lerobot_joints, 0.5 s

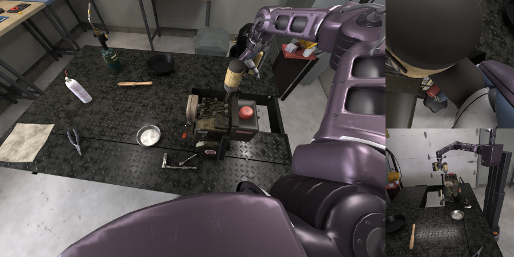R joints 109 45 -130 66 -62 68 149, 537 -335 405, -40 -32 -86, 64 58 -51, 37, tips 13 -9 103, 21 59 108, 4 22 62, -8 22 63, -15 27 69. Torso joints 930. Base. Head -12 60. Camera 120 -19 808, 48 -10 -87, -21 -98 0
{"j1.pos": 109.4, "j2.pos": 45.5, "j3.pos": -130.1, "j4.pos": 65.7, "j5.pos": -61.5, "j6.pos": 68.0, "j7.pos": 149.3, "grip.pos": 46, "thumb_x.pos": 12.8, "thumb_y.pos": -9.3, "thumb_z.pos": 102.8, "index_x.pos": 20.8, "index_y.pos": 58.6, "index_z.pos": 108.1, "middle_x.pos": 4.0, "middle_y.pos": 21.7, "middle_z.pos": 62.4, "ring_x.pos": -7.6, "ring_y.pos": 21.8, "ring_z.pos": 62.6, "little_x.pos": -15.1, "little_y.pos": 26.8, "little_z.pos": 69.0, "t1.pos": 929.7, "forward.pos": 0.0, "left.pos": 0.0, "turn_left.pos": 0.0, "pan.pos": -12.1, "tilt.pos": 60.2}

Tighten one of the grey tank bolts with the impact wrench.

{"j1.pos": 109.7, "j2.pos": 45.4, "j3.pos": -130.4, "j4.pos": 66.4, "j5.pos": -62.0, "j6.pos": 68.3, "j7.pos": 149.4, "grip.pos": 24, "thumb_x.pos": 12.7, "thumb_y.pos": -8.9, "thumb_z.pos": 102.8, "index_x.pos": 17.0, "index_y.pos": 37.9, "index_z.pos": 100.7, "middle_x.pos": 4.3, "middle_y.pos": 22.4, "middle_z.pos": 56.4, "ring_x.pos": -8.2, "ring_y.pos": 22.8, "ring_z.pos": 55.2, "little_x.pos": -10.1, "little_y.pos": 27.8, "little_z.pos": 65.0, "t1.pos": 929.9, "forward.pos": 0.0, "left.pos": 0.0, "turn_left.pos": 0.0, "pan.pos": -12.1, "tilt.pos": 60.2}
